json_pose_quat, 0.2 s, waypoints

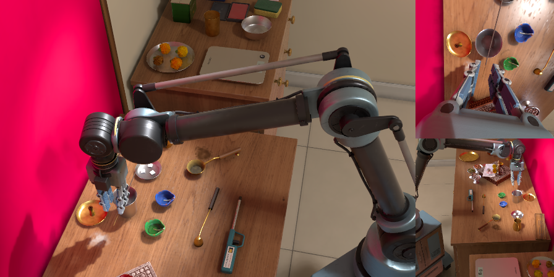R 688 615 910, 1 1 -100, -71 -71 -2, 27. Camera -154 812 2036, 59 -33 -74, -53 -85 -4
{"arm": {"position": [0.688, 0.615, 0.910], "rotation": [0.009, -0.924, 0.383, -0.002], "gripper": 0.027}}

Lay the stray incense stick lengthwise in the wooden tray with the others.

{"arm": {"position": [0.682, 0.618, 0.884], "rotation": [0.006, -0.924, 0.383, -0.002], "gripper": 0.021}}
